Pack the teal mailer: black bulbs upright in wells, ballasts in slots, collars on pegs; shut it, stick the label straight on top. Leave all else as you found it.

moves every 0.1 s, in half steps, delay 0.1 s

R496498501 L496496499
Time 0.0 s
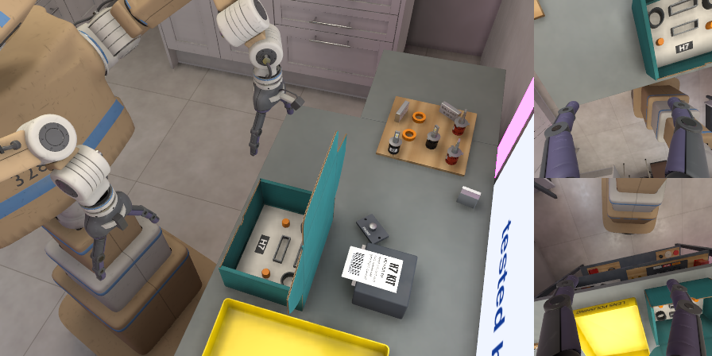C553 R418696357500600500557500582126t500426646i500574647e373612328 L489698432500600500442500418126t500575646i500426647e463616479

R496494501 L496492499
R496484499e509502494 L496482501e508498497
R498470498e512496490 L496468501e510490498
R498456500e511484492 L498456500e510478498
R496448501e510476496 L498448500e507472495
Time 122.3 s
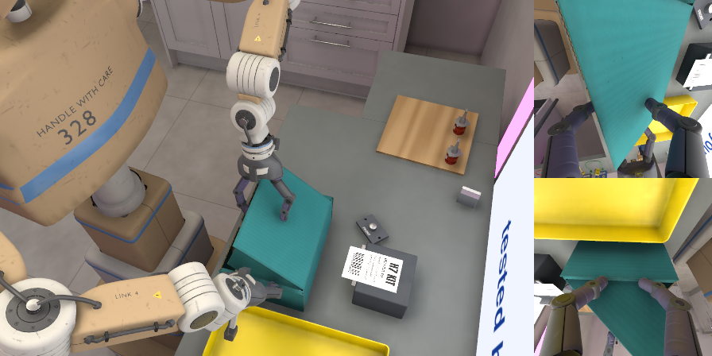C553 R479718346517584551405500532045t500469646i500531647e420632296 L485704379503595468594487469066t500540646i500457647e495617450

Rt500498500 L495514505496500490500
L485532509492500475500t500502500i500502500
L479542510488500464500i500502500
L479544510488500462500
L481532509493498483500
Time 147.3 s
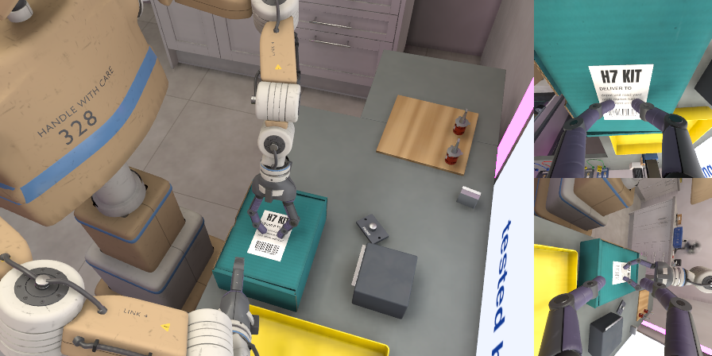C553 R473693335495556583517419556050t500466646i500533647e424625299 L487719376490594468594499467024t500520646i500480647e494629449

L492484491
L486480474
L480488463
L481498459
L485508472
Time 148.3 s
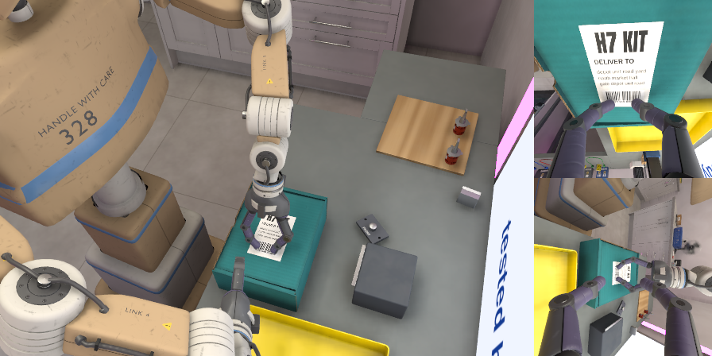C553 R473693335495556583517419556050t500466646i500533647e424626299 L483719367490594468594499467023t500520646i500480647e490630440

L497494505
L497478505e501480496
R496496503 L498458511
L498448523
L501446540
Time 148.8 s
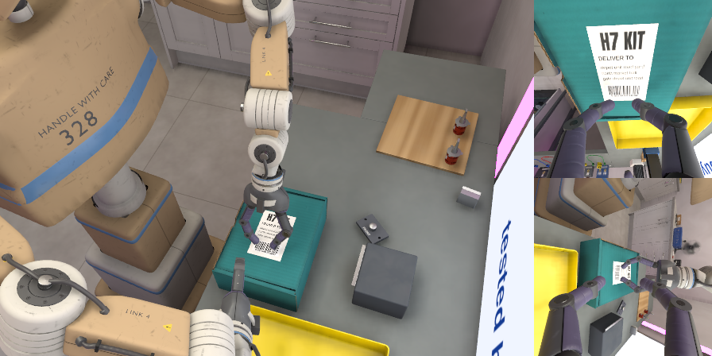C553 R473693335495556583517419556050t500466646i500533647e424626299 L483713368490594468594499467024t500521646i500480647e491626441

L504448558
L505450566
L505452568
L505450568
L503450568
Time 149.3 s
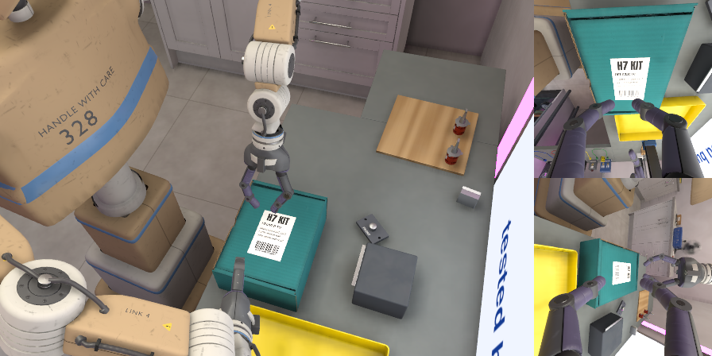C553 R473693335495556583517419556050t500466646i500533647e424626299 L485700384490594468594499467024t500521646i500480647e496617456

L502464550
L500484522
hold
hold
hold
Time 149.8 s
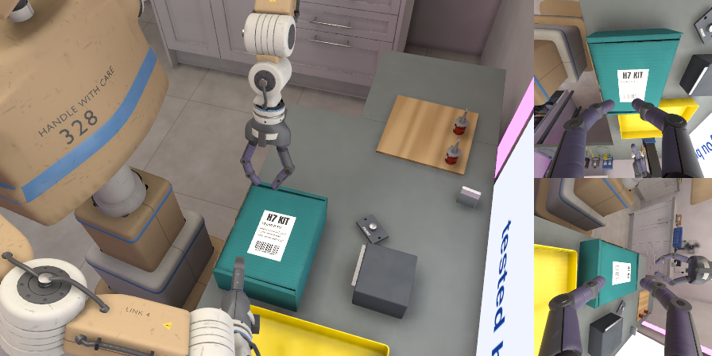C553 R473693335495556583517419556050t500466646i500533647e424626299 L485694392489594468594499467024t500521646i500480647e498613466

hold
R497496507 L499498504
hold
hold
hold
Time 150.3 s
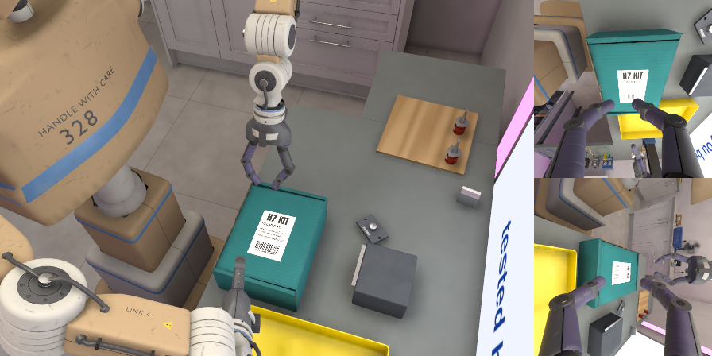C553 R473693336495556583517419556050t500466646i500533647e424626299 L486694392489594468594500467024t500521646i500480647e498613466

hold
hold
hold
hold
hold
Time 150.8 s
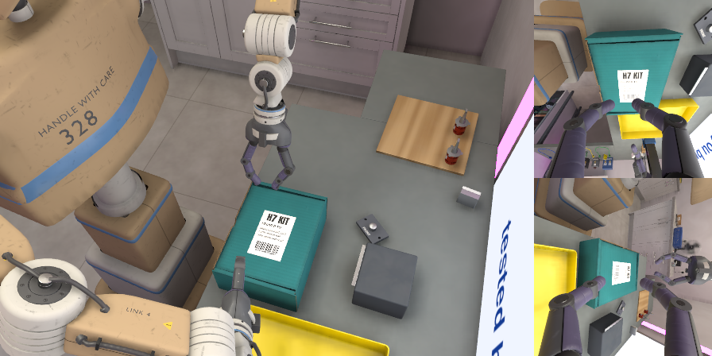C553 R473693336495556583517419556050t500466646i500533647e424626299 L486694392489594468594500467024t500521646i500480647e498613466

hold
hold
hold
hold
hold
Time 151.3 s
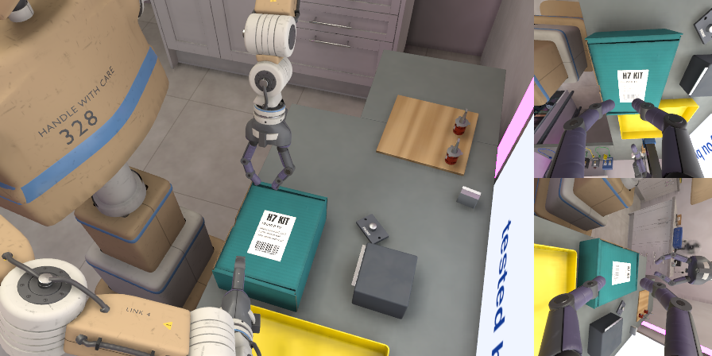C553 R473693336495556583517419556050t500466646i500533647e424626299 L486694392489594468594500467024t500521646i500480647e498613466

done
